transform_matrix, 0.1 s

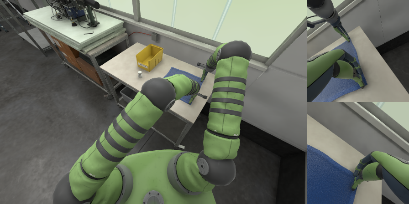R 714 -541 798, -5 4 -100, 77 -64 -7, 22, tips 15 22 147, 23 59 144, 6 59 144. L 506 -364 798, -5 4 -100, -77 64 6, 21, tips 15 -22 147, 23 -58 144, 6 -59 144. Camera 43 -12 1520, 56 -8 -82, -14 -99 0
right matrix: 0.638 0.768 -0.048 0.714 0.770 -0.637 0.044 -0.541 0.003 -0.065 -0.998 0.798; gripper: 0.022; thumb: 0.015 0.022 0.147; index: 0.023 0.059 0.144; middle: 0.006 0.059 0.144
left matrix: -0.637 -0.769 -0.050 0.506 -0.771 0.636 0.039 -0.364 0.002 0.064 -0.998 0.798; gripper: 0.021; thumb: 0.015 -0.022 0.147; index: 0.023 -0.058 0.144; middle: 0.006 -0.059 0.144

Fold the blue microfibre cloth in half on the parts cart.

right matrix: 0.638 0.768 -0.053 0.708 0.770 -0.637 0.044 -0.537 0.000 -0.069 -0.998 0.794; gripper: 0.013; thumb: 0.015 0.027 0.147; index: 0.023 0.054 0.144; middle: 0.006 0.054 0.144
left matrix: -0.637 -0.769 -0.054 0.511 -0.771 0.636 0.044 -0.368 0.000 0.070 -0.998 0.793; gripper: 0.012; thumb: 0.015 -0.027 0.147; index: 0.023 -0.053 0.144; middle: 0.006 -0.054 0.144
